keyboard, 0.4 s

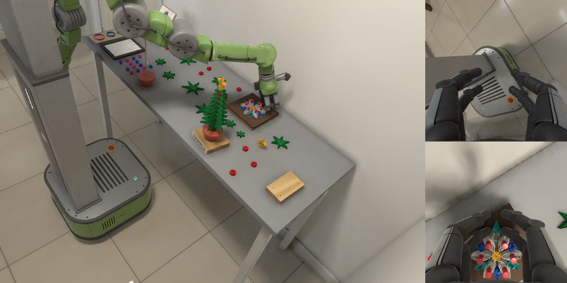R 351 806 994, 34 94 6, 19 0 -98, 17, tips 18 -17 146, 18 16 146, -18 16 147, -18 -16 147. L -616 1111 1160, -9 91 -41, -7 41 91, 50, tips 18 33 147, 18 -33 147, -18 -33 147, -18 33 147. Base. Camera 1630, 10 73 68, 99 -13 0

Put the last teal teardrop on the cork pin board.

R> d11 w2 z3 ring 0 -1 0
